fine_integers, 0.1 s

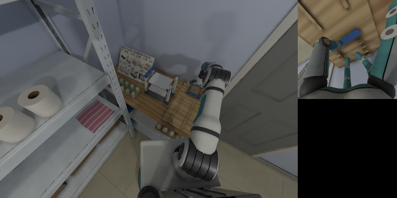R 693 -305 115, 2 3 -100, 83 -55 0, 46, tips 0 -31 146, 112 -36 129, 18 25 146, -18 25 147, -112 -36 130. Base. Camera 15 180 952, 57 -3 -82, -6 -100 0
69312,-30496,11531,-27542,-14759,-522,4597,0,-3136,14640,11240,-3617,12922,1800,2470,14612,-1834,2503,14675,-11220,-3631,12986,0,0,0

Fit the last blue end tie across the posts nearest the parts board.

68230,-31648,8495,-28000,-14226,118,4612,0,-3120,14635,11168,-3588,12966,1800,2483,14607,-1795,2509,14611,-11293,-3647,12942,3,-6,0
